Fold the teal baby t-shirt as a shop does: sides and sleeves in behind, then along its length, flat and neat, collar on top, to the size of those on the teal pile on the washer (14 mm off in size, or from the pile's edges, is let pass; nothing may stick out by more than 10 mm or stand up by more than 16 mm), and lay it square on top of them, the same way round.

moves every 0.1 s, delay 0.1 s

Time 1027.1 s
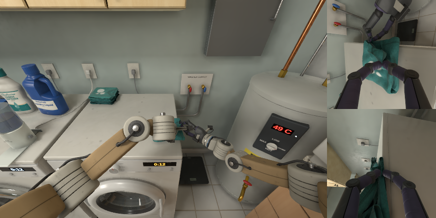C537 R528624382436508577512599499002t500491646i500510647e594587285 L512610357518572567509567426000t500510644i500494644e447583285 E497536

R500497499t500506499i500494499
Ri500492499
Rt500510495i500486494
Rt500518491i500475487
Rt500524487i500467480
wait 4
R500496498
R500494498
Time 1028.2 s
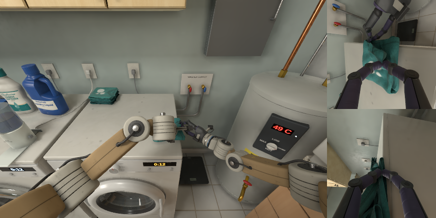C537 R528624382436508577512599499000t500492648i500508648e594587285 L512610357518572567509567426000t500510644i500494644e447583285 E497536

R500493498
R499494497
R500494497
R500494497
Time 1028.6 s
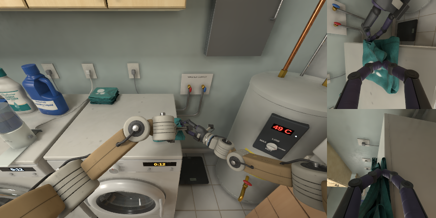C537 R528622382436508577512599499000t500493647i500508648e596586285 L512610357518572567509567426000t500510644i500494644e447583285 E497536

R499493496i500469481
R498494495
R498495495
R498498494
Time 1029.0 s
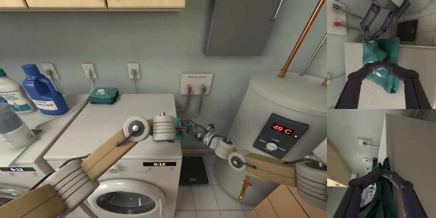C537 R528620381436508577512599499000t500492648i500506647e598585285 L512610357518572567509567426000t500510644i500494644e447583285 E497536

R498498493
R499498494
R498498493
R498498492
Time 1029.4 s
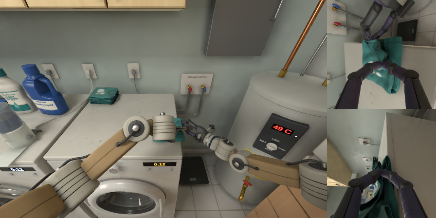C537 R528620379436508577512599499000t500492648i500506647e600585284 L512610357518572567509567426000t500510644i500494644e447583285 E497536

R498498492
R498498492
R498498494
hold
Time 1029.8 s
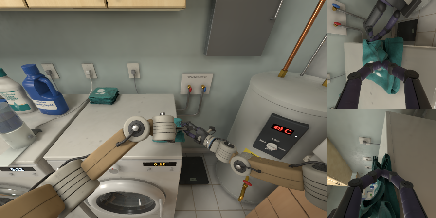C537 R527620376436508577512599499000t500492648i500506646e601585283 L512610357518572567509567426000t500510644i500494644e447583285 E497536

hold
Ri500471483
hold
hold
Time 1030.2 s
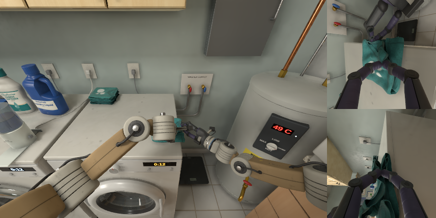C537 R527620376436508577512599499000t500492648i500506647e601585283 L512610357518572567509567426000t500510644i500494644e447583285 E497536

R500497499
hold
hold
R499498499
hold
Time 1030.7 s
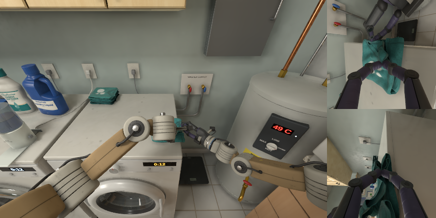C537 R528620376436508577512599499000t500492648i500506646e601585283 L512610357518572567509567426000t500510644i500494644e447583285 E497536

hold
hold
hold
hold
